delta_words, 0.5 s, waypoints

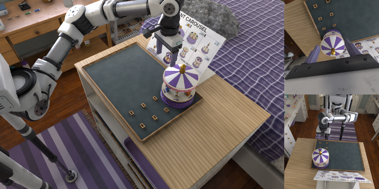R 95 551 625, 0 100 0, -54 0 84, 80. Base. Camera 858, 0 79 62, 100 0 0

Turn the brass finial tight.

done
